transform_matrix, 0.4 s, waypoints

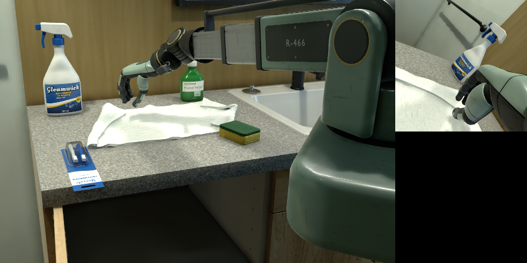R 703 -375 70, 28 -11 -95, 96 3 28, 14, tips 15 32 124, 21 61 125, 4 62 125, -13 62 121. Camera 56 682 419, 36 -87 -34, -92 -39 2
matrix: 0.000 0.959 0.283 0.703 0.994 0.031 -0.105 -0.375 -0.110 0.281 -0.953 0.070; gripper: 0.014; thumb: 0.015 0.032 0.124; index: 0.021 0.061 0.125; middle: 0.004 0.062 0.125; ring: -0.013 0.062 0.121

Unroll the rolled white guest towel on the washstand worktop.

matrix: 0.262 0.867 0.424 0.708 0.965 -0.236 -0.114 -0.442 0.001 0.439 -0.898 0.066; gripper: 0.015; index: 0.021 0.062 0.125; middle: 0.004 0.061 0.125
